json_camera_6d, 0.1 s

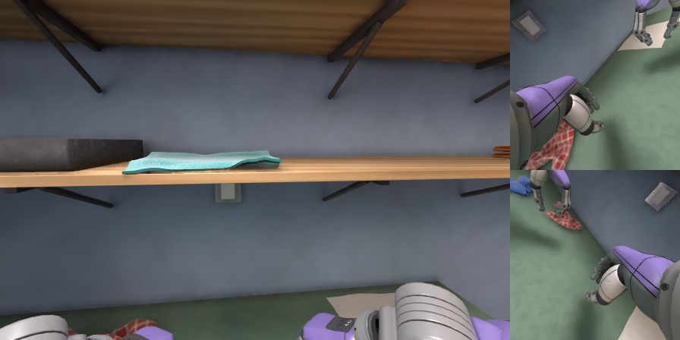R 104 345 327, -5 98 20, -63 -19 75, 24, tips 15 27 124, 21 66 125, 4 66 125, -13 67 122. L -148 348 307, 4 97 22, -35 22 -91, 25, tips 15 -27 124, 21 -67 125, 4 -67 125, -13 -67 122. Base. Head -5 8. Camera 550, 0 -99 -14
{"right": {"position": [0.104, 0.345, 0.327], "rotation": [-0.772, 0.086, -0.630, -0.634, -0.189, 0.750], "gripper": 0.024, "thumb": [0.015, 0.027, 0.124], "index": [0.021, 0.066, 0.125], "middle": [0.004, 0.066, 0.125], "ring": [-0.013, 0.067, 0.122]}, "left": {"position": [-0.148, 0.348, 0.307], "rotation": [0.938, 0.044, -0.345, -0.346, 0.220, -0.912], "gripper": 0.025, "thumb": [0.015, -0.027, 0.124], "index": [0.021, -0.067, 0.125], "middle": [0.004, -0.067, 0.125], "ring": [-0.013, -0.067, 0.122]}, "base": [0.000, 0.000, 0.000], "head": [-0.088, 0.138]}

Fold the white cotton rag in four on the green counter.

{"right": {"position": [0.107, 0.346, 0.327], "rotation": [-0.772, 0.084, -0.630, -0.633, -0.191, 0.750], "gripper": 0.024, "thumb": [0.015, 0.027, 0.124], "index": [0.021, 0.066, 0.125], "middle": [0.004, 0.066, 0.125], "ring": [-0.013, 0.066, 0.122]}, "left": {"position": [-0.145, 0.348, 0.307], "rotation": [0.937, 0.047, -0.345, -0.347, 0.218, -0.912], "gripper": 0.025, "thumb": [0.015, -0.027, 0.124], "index": [0.021, -0.068, 0.125], "middle": [0.004, -0.067, 0.125], "ring": [-0.013, -0.067, 0.122]}, "base": [-0.001, -0.020, -0.043], "head": [-0.088, 0.139]}
